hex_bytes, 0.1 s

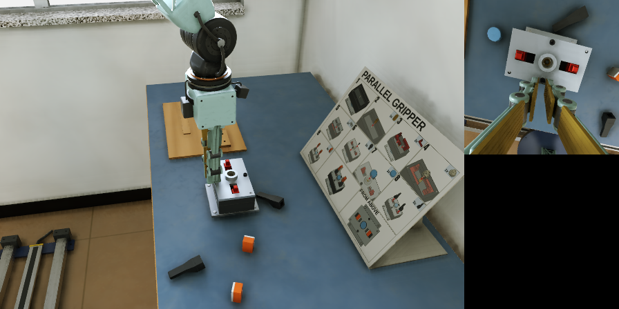R -42 614 742, 0 100 0, 29 0 -96, 13. Camera 710, 1 60 80, 100 -1 0

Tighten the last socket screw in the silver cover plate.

80081B8087FA802626ED7
